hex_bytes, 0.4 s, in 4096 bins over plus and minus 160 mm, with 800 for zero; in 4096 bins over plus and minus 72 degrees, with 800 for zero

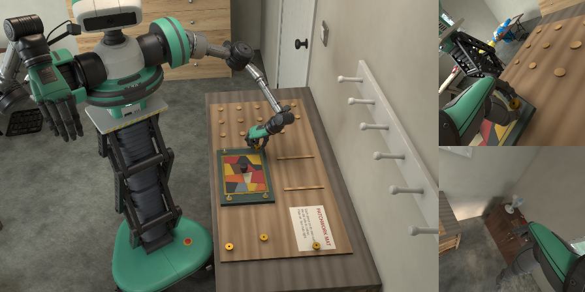R -374 629 821, 0 100 0, 54 0 -84, 96, tips 15 -12 123, 21 106 124, 4 106 125, -13 107 122, -28 104 102. L 117 1259 1425, -4 100 3, 91 5 -41, 25, tips 15 -27 125, 24 -67 126, 6 -67 126, -10 -40 59, -22 -41 53. Base. Camera 1319, -2 66 75, 100 4 0

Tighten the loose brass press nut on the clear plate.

8008008008008008000008008008008008008008008008008008008008008008007FD7F87F07FD7DD3C7B1C7FA80E8048008008008008008008018008197FD800825800800800
